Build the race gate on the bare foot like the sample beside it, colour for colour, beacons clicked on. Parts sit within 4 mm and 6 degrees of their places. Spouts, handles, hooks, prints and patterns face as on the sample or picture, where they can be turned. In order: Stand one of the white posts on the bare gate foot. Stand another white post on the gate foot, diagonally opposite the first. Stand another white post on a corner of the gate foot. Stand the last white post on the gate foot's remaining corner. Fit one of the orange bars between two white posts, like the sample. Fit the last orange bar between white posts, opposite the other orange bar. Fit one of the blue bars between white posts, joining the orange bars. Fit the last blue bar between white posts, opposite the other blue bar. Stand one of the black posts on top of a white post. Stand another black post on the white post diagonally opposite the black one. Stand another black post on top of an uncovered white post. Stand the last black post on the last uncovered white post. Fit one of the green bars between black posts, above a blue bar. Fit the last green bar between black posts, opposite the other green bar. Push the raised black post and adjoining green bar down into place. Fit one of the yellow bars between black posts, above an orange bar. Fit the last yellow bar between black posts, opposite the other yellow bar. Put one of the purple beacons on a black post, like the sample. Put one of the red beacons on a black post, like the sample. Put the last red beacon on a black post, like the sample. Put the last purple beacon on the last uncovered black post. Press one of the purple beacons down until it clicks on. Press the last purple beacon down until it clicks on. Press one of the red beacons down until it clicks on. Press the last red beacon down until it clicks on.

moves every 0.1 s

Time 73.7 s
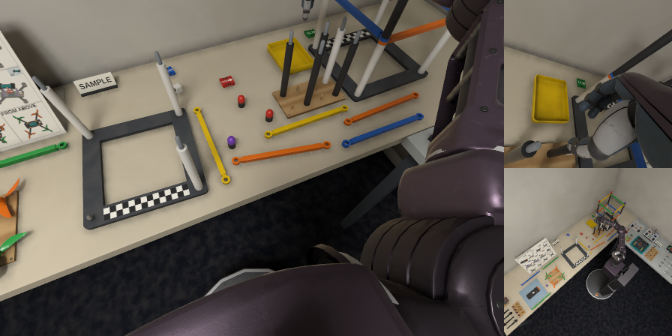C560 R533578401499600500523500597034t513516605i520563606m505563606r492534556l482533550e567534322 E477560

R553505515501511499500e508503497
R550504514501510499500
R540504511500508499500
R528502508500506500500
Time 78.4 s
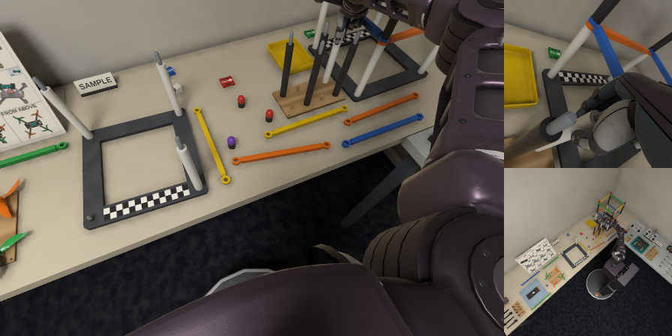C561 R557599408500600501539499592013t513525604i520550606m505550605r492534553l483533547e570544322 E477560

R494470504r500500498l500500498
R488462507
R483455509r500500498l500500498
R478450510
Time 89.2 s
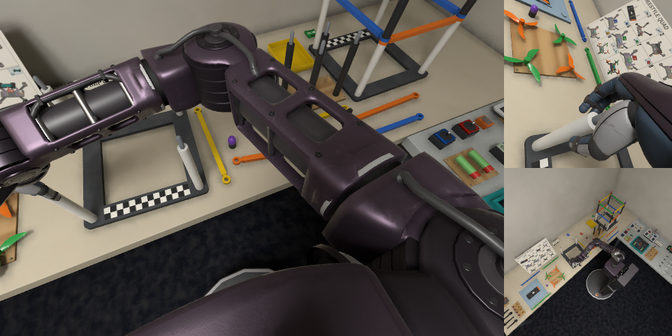C560 R406599296500600501408499539029t513518604i520560605m505559605r491535551l482533547e489552318 E477560

R500479499r500499503
R500485499l501500501
R500495499m501500500r500500502l501500501
R500507500l501500501
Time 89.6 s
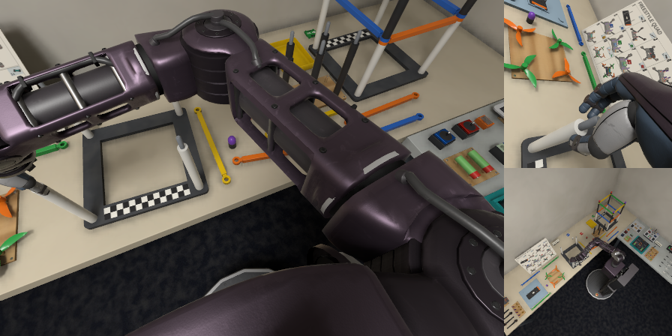C560 R406593296500600501408499539027t513520604i520560605m505559605r492534554l482533549e489549318 E477560

R500514500l500500501
R500512499r500500501l500500501
hold
R500500499
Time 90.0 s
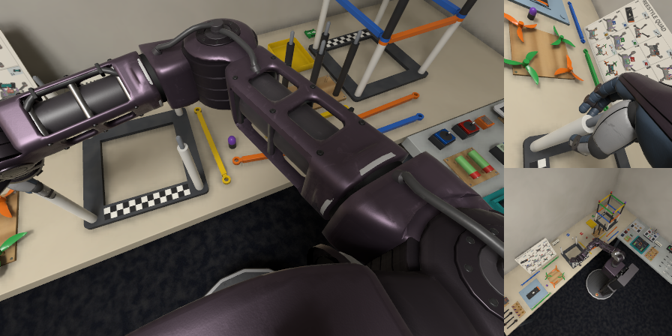C560 R406597296500600501408500539027t513520604i520560605m506559605r492534555l482532550e489551318 E477560

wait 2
Rt500499500i500501500
Rt500493501i500508502m500505501r500500503l500500501
Rt500482502i499519502m499515502r500500519l501498512
Rt500475500i498523500m498524501r498519542l499508532
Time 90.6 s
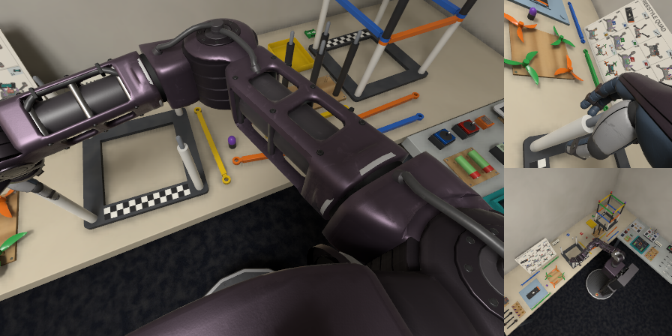C560 R407597297500600501408500539049t513509606i520572608m505568607r492532566l483531556e489551318 E477560

Rt500476498i498521497m498525499r497545544l495535539
Rr497555527l493554525
Rr500541507l495545507
Rr501518498l499525495
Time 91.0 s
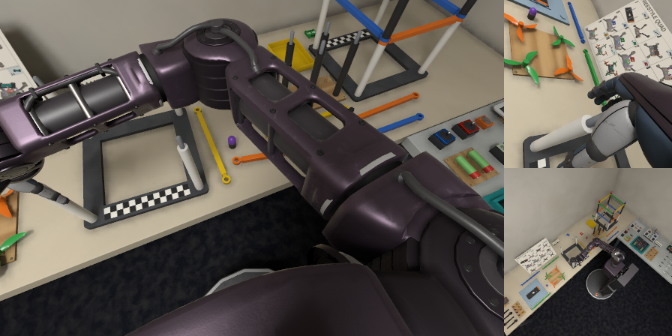C560 R406597297500600501408500539081t513490603i518588604m504589605r489586603l476581589e489551318 E477560

Rr501507499l500510495
hold
hold
hold
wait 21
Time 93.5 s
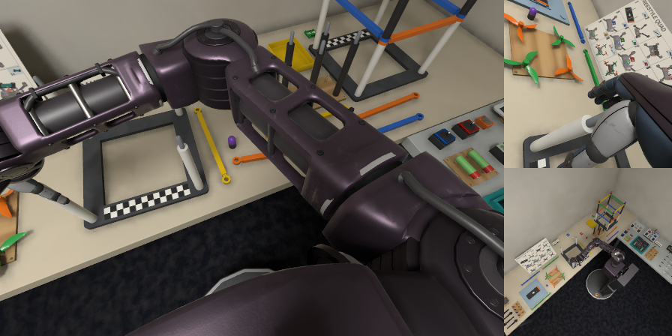C560 R406597296500600501408500539081t513489603i518589604m504589605r490590602l476588585e489551318 E477560

R501489499t500514501i500487501m500490500r500490500l501493504
R504477500500501500500t500517501i500484501m500488500r500488500l501491505e502482503
R512464504500503500500t500515501m500488500r500489500e510462506
R523459508500505500500t500512500i500488500m500488500r500489500l500493503e519447508
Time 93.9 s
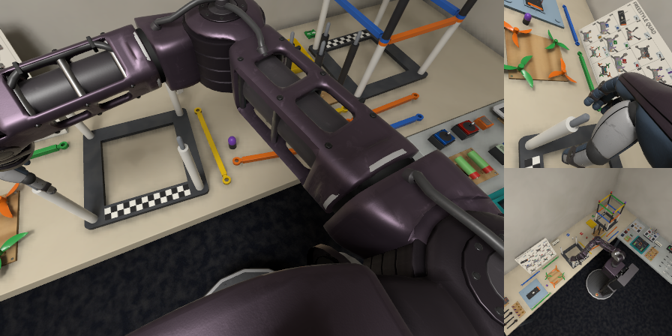C560 R410588298500600501409499541057t513505604i518573605m504577605r490578602l477579590e491545319 E477560

R536462513500508500500t500513500i500488500m500488500r500489500l500490502e530442509
R545470517500511500500t500513500i500488500m500488500r500489500l500489501e539453511
R552481519499513499500t500506500i500495500m500488500r500488500l500487500e544462510
R555489521499513499500t500503500i500496500m500495500r500495500l500491500e548470509
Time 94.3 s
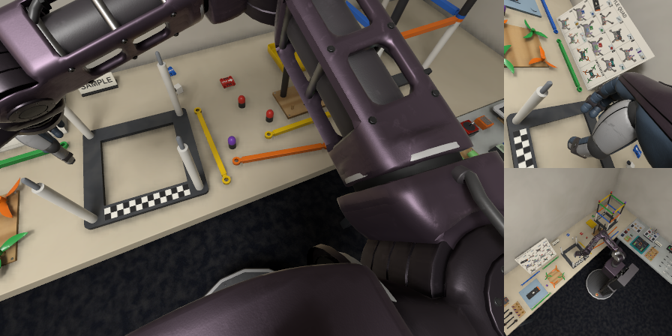C560 R424577303499600501415499552033t513517605i518562605m504564605r490566603l477567592e505526323 E477560

R555494521500513499500t500502500m500495500r500495500e549472506
R555498521500513499500i500497500m500501500r500496500e549481505
R555502522500513499500t500502500i500499500m500498500l500499500e549489504
R555506523500513499500t500505499i500497500e550489501
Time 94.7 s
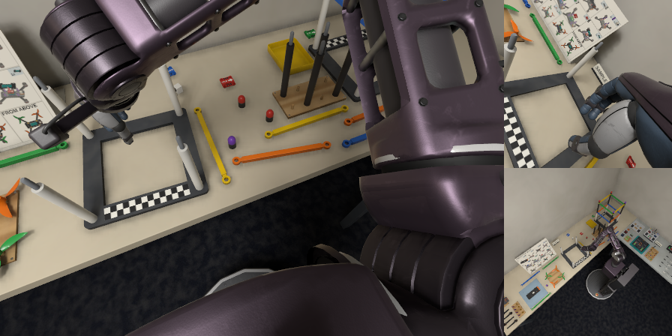C560 R446576312500600500425499566029t513519605i518559605m504561605r490560603l477562592e524517325 E477560

R554509523500513499500t500501500i500499500m499500500e549494499
R553513522500514499500i500501500m500499500e549503500
R551517522500513500500i500501500e548512500
R551520522500513500500m500499500
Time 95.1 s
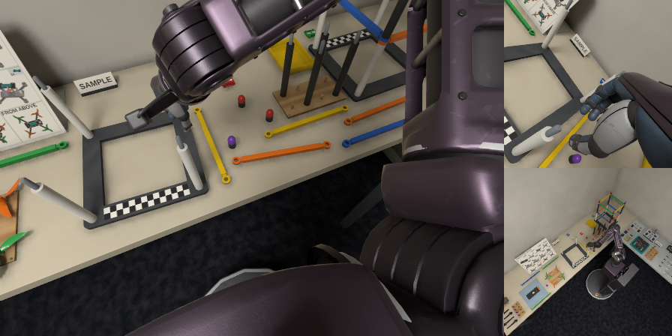C560 R470582322499600500440499580027t513520605i518559605m504559605r490559603l477562592e544518325 E477560

R550522521500513499500
R549525520500514499500
R547527520500513499500
R547529520500513499500e543526489
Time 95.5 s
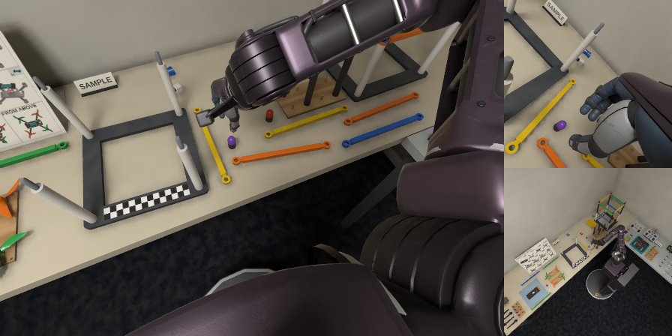C560 R487590329499600500454500589027t513520605i518559605m503559605r490559603l477562592e562527323 E477560

R546530520500513499500e540525486
R545532519500513500500e538528483
R542536517500512500500
R539540516501512499500
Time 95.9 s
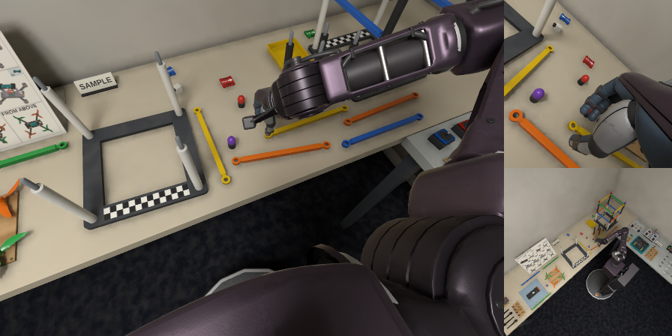C560 R505603337499600499470500595027t513520605i518559605m503559605r490559603l477562592e578538316 E477560

R531544513501510499500
R524545510500507500500
R515539506500504500500
R507530502e501517499
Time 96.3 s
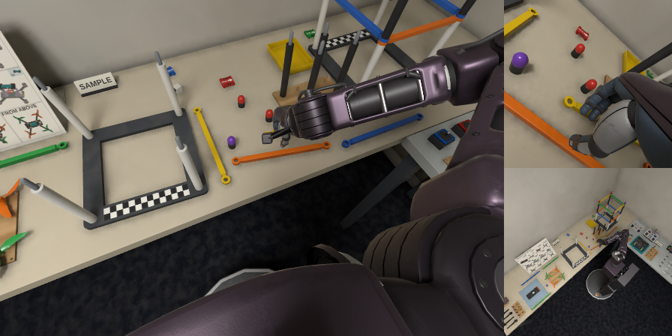C560 R516622341500600500480500598027t513520605i518559605m503559605r490559603l477562592e582548313 E477560

R501516500
hold
R499500500
hold
R499500499500501500500
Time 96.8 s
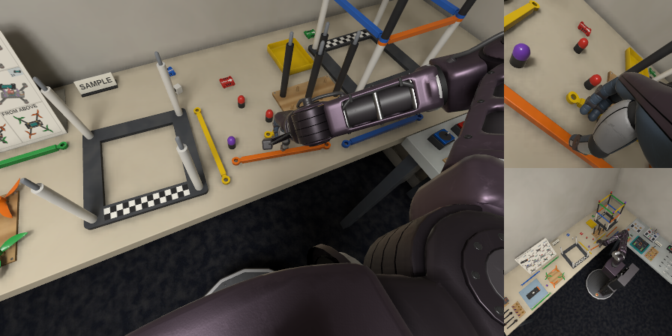C560 R516625342500600500480500598027t513520605i518559605m503559605r490559603l477562592e582550314 E477560

R499499499
hold
hold
hold
R500507500
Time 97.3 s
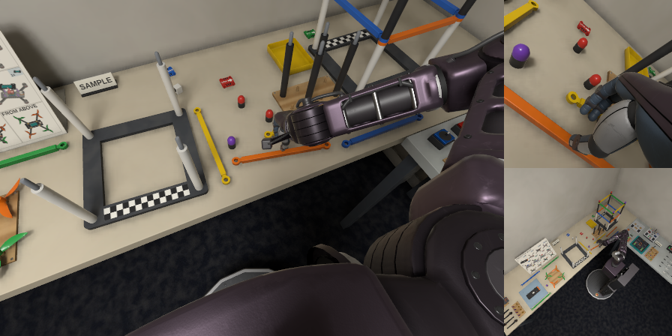C560 R516625342500600500481500598027t513520605i518559605m503559605r490559603l477562592e582551314 E477560

R500514500500499500500
R500519500e500514499
R500518499
R500517499
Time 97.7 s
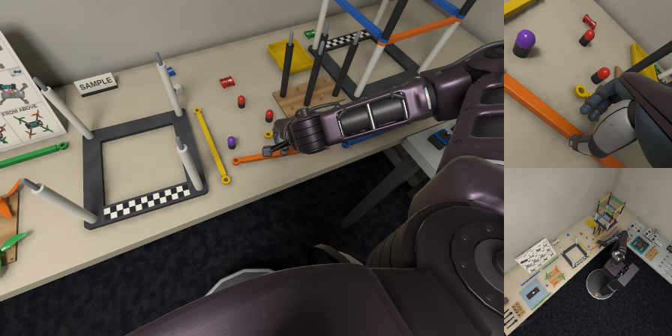C560 R517632342500600500480500598027t513520605i518559605m503559605r490559603l477562592e581555314 E477560

R499515499
R499513499
R499510499
R500506500
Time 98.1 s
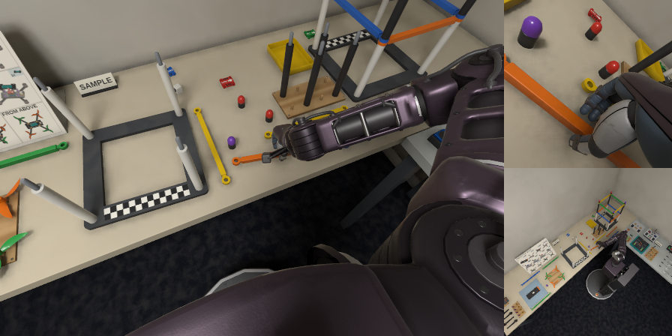C560 R517637342500600500480500598027t513520605i518559605m503559605r490559603l477562592e580558315 E477560

hold
R499500499
hold
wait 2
Rt500505500i500495500m500495500r500494500l500495500
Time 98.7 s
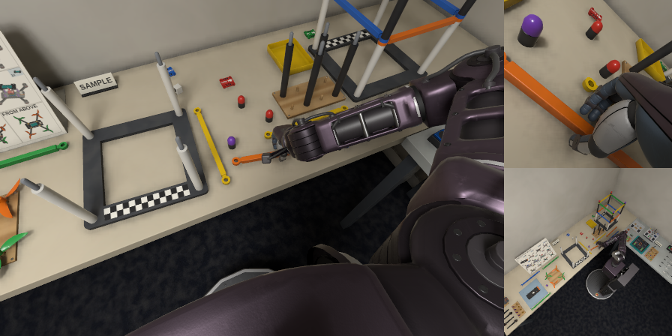C560 R517638342500600500480500598027t513520605i518559605m503559605r490559603l477561592e579558315 E477560

hold
R500499499t500505500i500495500m500495500r500494500l500495500
Rt500504500i500494500m500495500r500494500l500495500
Rt500504500i500495500m500495500r500494500l500495500
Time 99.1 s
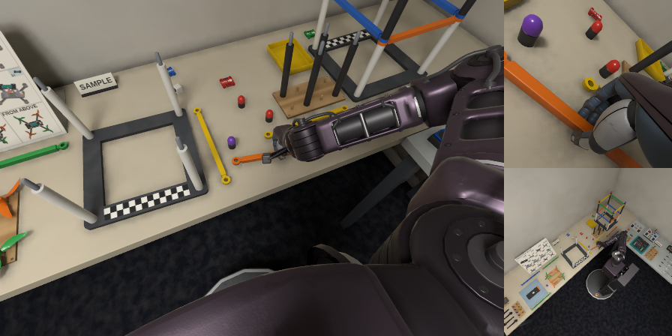C560 R517637341500600500480500598014t513526605i518552606m503553605r490551603l477555592e580558315 E477560

Rt500505500i500494500m500495500r500494500l500495500
Rt500500499i500494500m500495500l500495500
Ri500499500m500495500r500499499l500495500
Rt500506499i500497499m500499500r500498499l500494500
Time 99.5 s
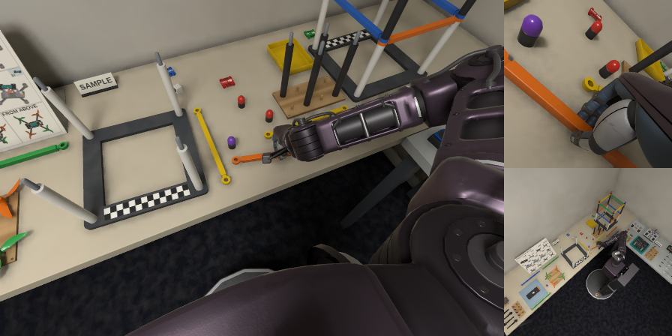C560 R517637341500600500480500598012t513524605i518549606m503548606r490548602l476549592e580558315 E477560

Rt501514497i499496498m500500499r500498499
Rt501519495i499493497m500499498
Ri499492497m500497498
R499499500i500490497m500496498r500497499
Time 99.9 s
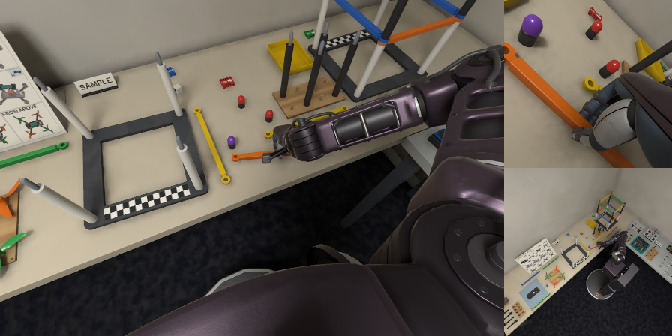C560 R517637341500600500480500598009t513528605i517550606m503549605r489548603l476545592e580558315 E477560

R499492500l500499500
R499483499
R499473499i499490496r501497499
R497465499
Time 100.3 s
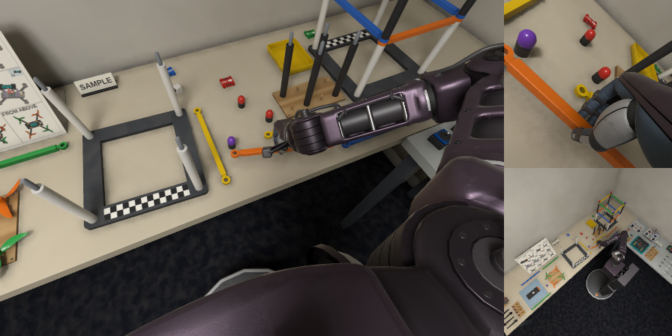C560 R517632341500600500480500598009t513527605i518549606m503549605r489548602l476544592e581556314 E477560

R492457498e505481498
R486450497501499500500e501479501
R478447496500498500500
R470448494500497500500
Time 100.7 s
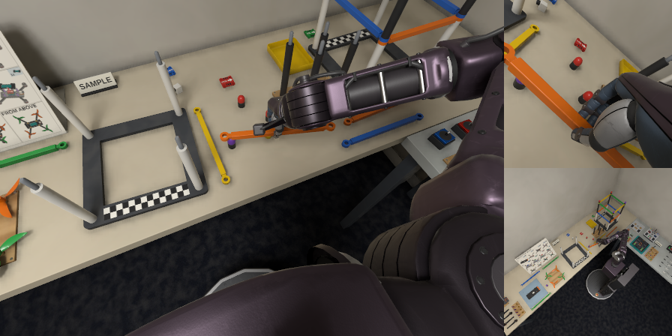C560 R510610341499600500479500598009t513527605i518549606m503549605r490547602l476544592e582548314 E477560

R462452492500497500500e471469519
R457457491500497499500e461459522
R453460489500497499500e452448519
R452464487500497500500e448446512
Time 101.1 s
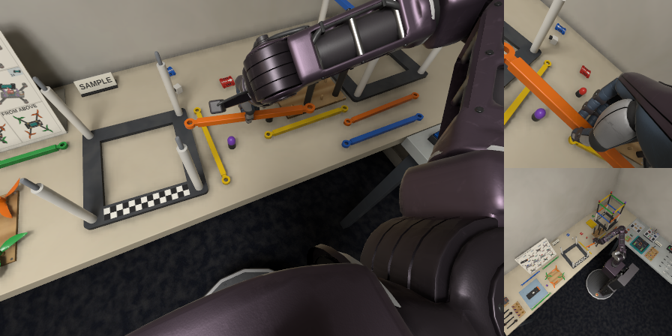C560 R494594337500600500474500597009t513527605i518549606m503549605r490547602l476544592e567533322 E477560

R451466483500498500500e443442504
R450469480500498500500e439442496
R450474477t499516495e439452491
R449477474e440460486
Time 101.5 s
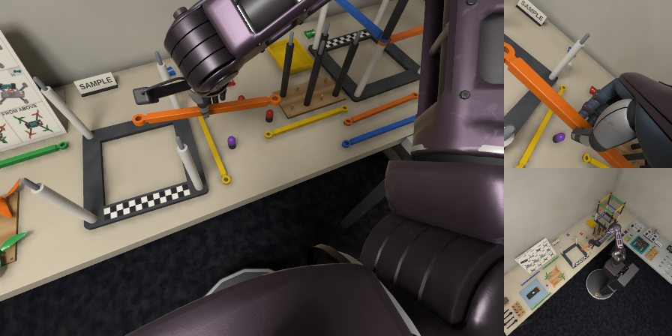C560 R474582330500600500472500596009t513527605i518549606m503549605r490547602l476544592e544511322 E477560

R449482472500499500500e441469483
R448486470500498500500e443478483
R448491468500497500500e445489485
R447494467500497500500e447497486
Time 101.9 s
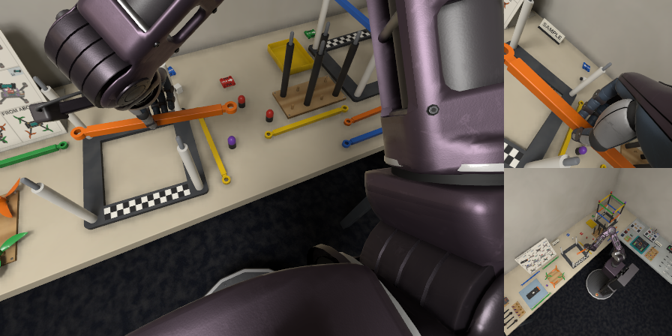C560 R454577318501600501470500595009t513527605i518549606m503549605r490547602l476544592e521502315 E477560

R449498467499496500500e449501484
R452499468499496501500e454504484
R462500474500496501500e465509490
R472500481e475514498
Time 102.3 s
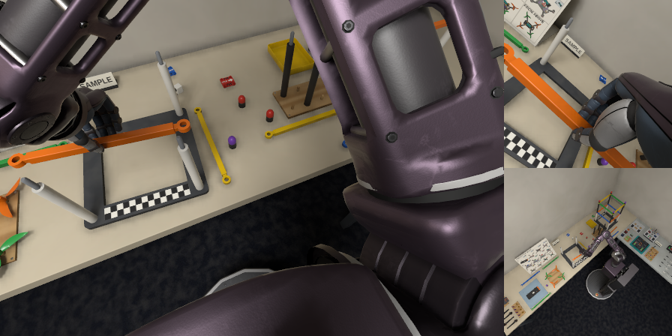C560 R438577308500600500466500594009t513527605i518549606m503549605r490547602l476544592e503503310 E477560

R485500490e487511501
hold
hold
hold
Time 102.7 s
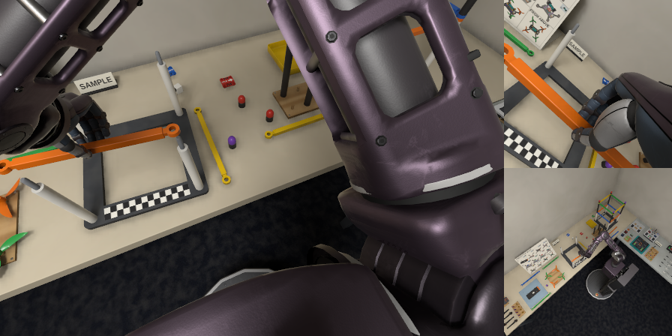C560 R434577305500600500465500594009t513527605i518549606m503549605r490547602l476544592e499506310 E477560

hold
Ri500494498m501497499l500503500
hold
hold
Rt499515495i499493498r500496498l501501499
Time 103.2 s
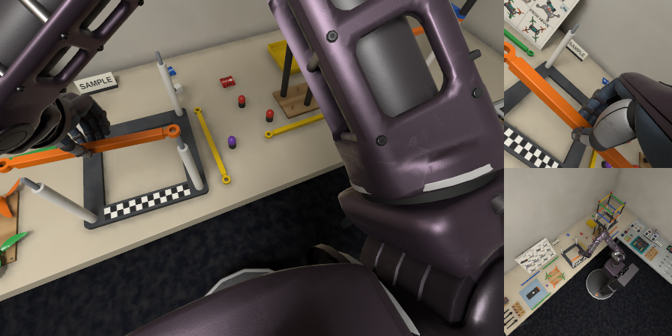C560 R435577306500600500465500594009t513528605i518550606m504549605r490548603l476547592e499506310 E477560

Rl501500499
Ri499494498m500496498l501499499
hold
hold
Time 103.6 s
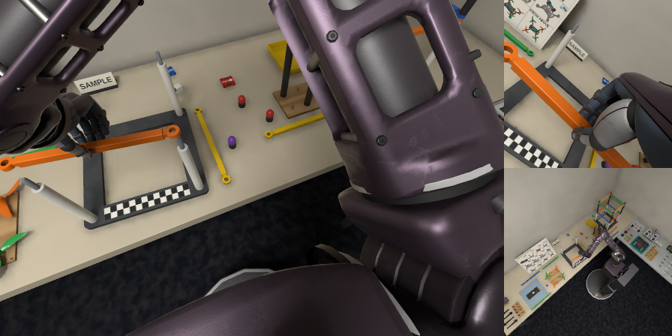C560 R435577306500600500465500594009t513528605i518551606m504549605r489547602l477546591e499506310 E477560

hold
R500507500500496500500
R500513500500493501500
R500516501499492501500
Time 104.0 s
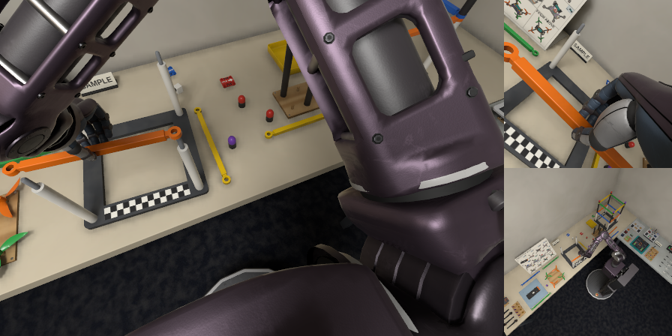C560 R435580306499600500460500592009t513528605i518551606m503549605r489547602l477546591e500507311 E477560

R499514501499493501500
R499510500
hold
hold
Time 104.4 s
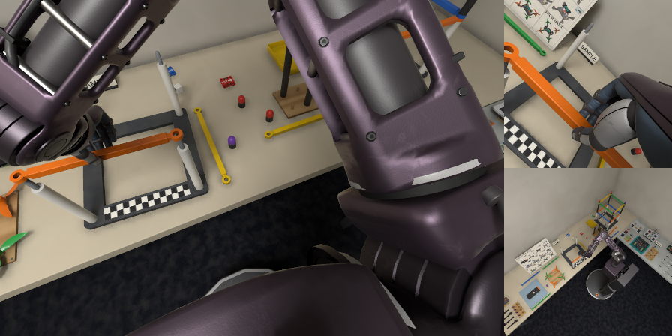C560 R434584306499600499455500590009t513528605i518551606m503549605r489547602l477546591e500510313 E477560

hold
R500500499500499501500
hold
R501500499
R500501499
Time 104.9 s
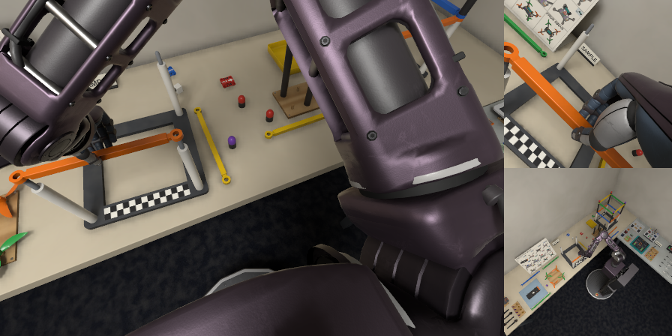C560 R434584306498600499455500589009t513528605i518551606m503549605r489547602l477546591e501510314 E477560

R500501499
hold
R500501499
R500502499
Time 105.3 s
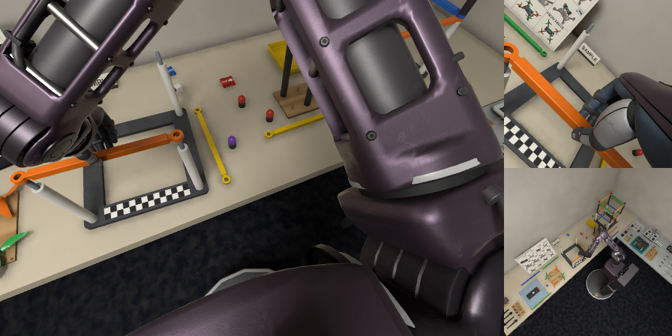C560 R434584306498600499455500589009t513528605i518551606m503549605r489547602l477546591e501510314 E477560

hold
R500502499
R500503499
R500504499
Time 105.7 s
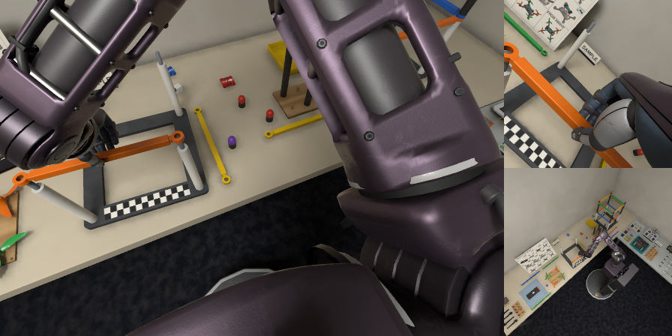C560 R435585306498600499455500589009t513528605i518551606m503549605r489547602l477546591e500511314 E477560

R499505499
R499505499
R500505499
R500505499
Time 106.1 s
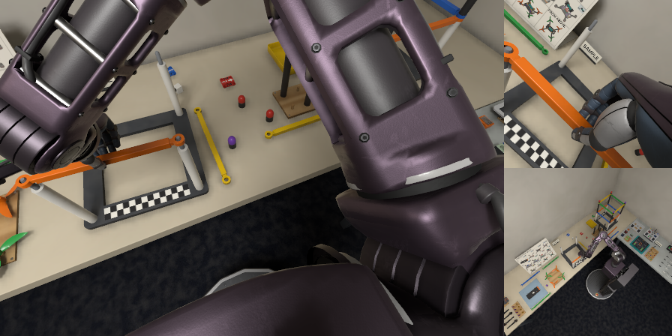C560 R434587306498600499455500589009t513528605i518551606m503549605r489547602l477546591e499512314 E477560

R500505499
R500505499
R500505499
R500506499
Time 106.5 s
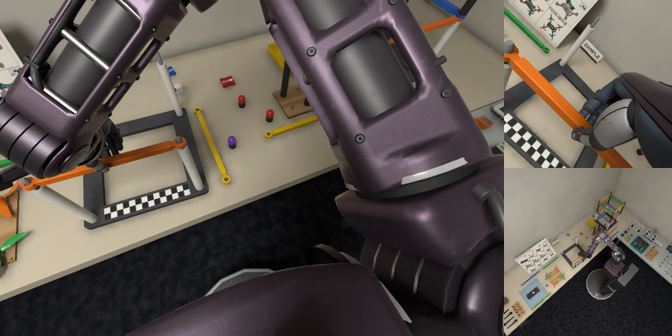C560 R434590306498600499455500589009t513528605i518551606m504549605r489547602l477546591e499514315 E477560

R500505499e499508504
R500505499e499508504
R500505499e499506502
R499505500e498503500
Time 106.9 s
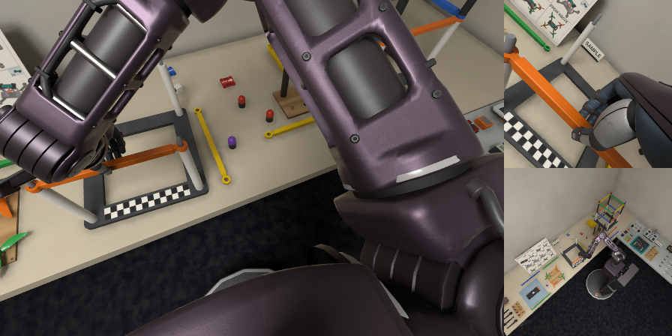C560 R435592306498600499455500589009t513528605i518551606m503549605r489547602l477546591e498516316 E477560

R499504499
hold
R500500499
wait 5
R500499499t499513495i500494498
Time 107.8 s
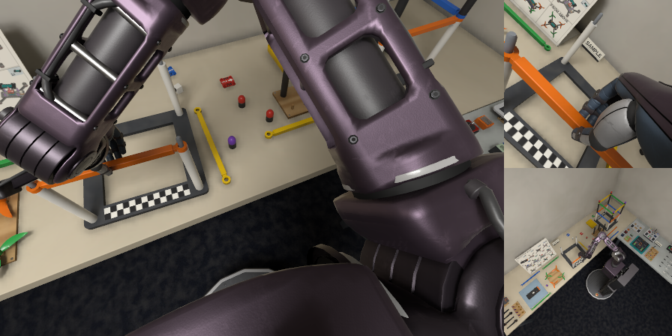C560 R434592306498600499455500589009t513528605i518551606m503549605r489547602l477546591e498517316 E477560

R500498499t499506498i500497499m500498499r500499499
Rt500499500i500501500m500501500r500501500
R500498499t500498500i500503500m500503500r500503500l500503500
R500498499t500496500i500505500m500505500r500505500l500505500
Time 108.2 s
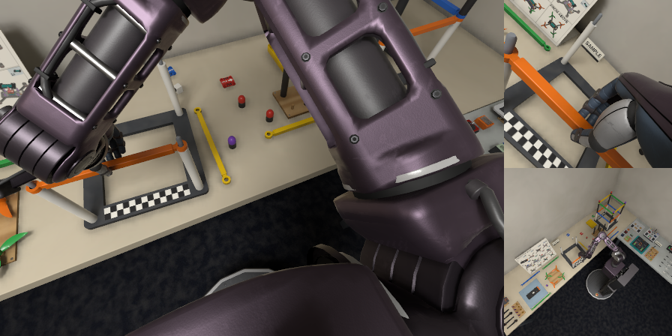C560 R434592306498600499455500589013t513526605i518553606m503551605r489549602l477547591e498516316 E477560

Rt499491499i500510499m500510500r500511500l499512501
R499499500t499493499i500507499m500508500r500510500l499512501
R499499500t499495500i500504500m500505500l500510501
Rt500499500
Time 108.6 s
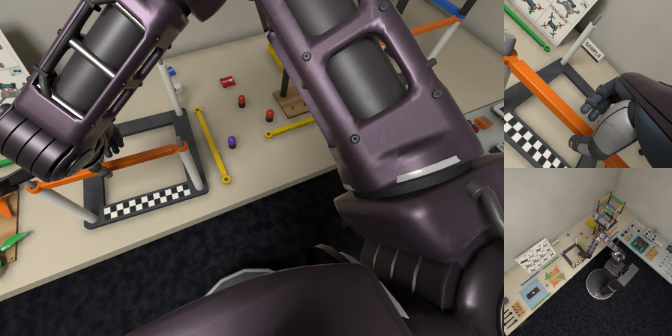C560 R434591306498600499455500589028t513519604i518560605m503559605r489559602l477559592e498516316 E477560

Ri500499500
hold
R500496499
R500488499e504490497
R503480502e508478492
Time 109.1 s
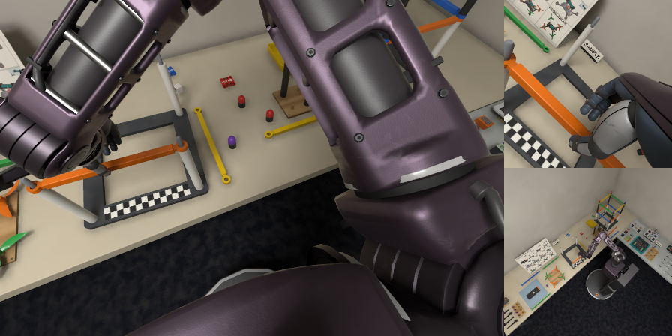C560 R434589306498600499455500589027t513519604i518559605m503559605r489559602l477561592e499515315 E477560

R506474507e514474492
R513470513e525476498
R520466518e536480503
R529465524e546482505
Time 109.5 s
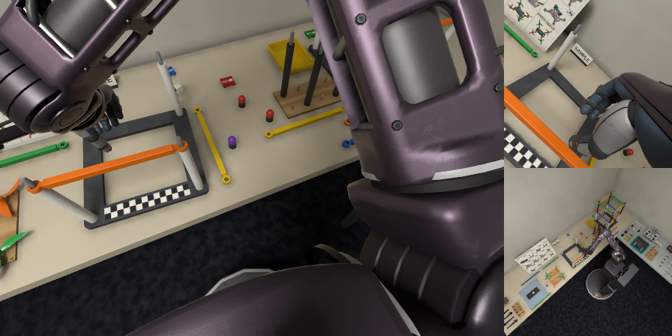C560 R440576312498600499455500589027t513519604i518559605m503559605r489559602l477561592e508505314 E477560

R537467527e554485506
R544473528e558491507
R548481528e560497506
R550488528e562503504
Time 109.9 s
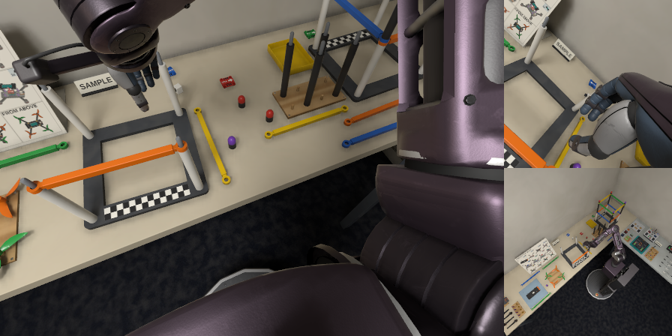C560 R455567322497600499455500589027t513519604i518559605m503559605r489559602l477561592e530501316 E477560

R551494527e561508501
R552498526e562515500
R553501525e562522499
R553502524e560525494
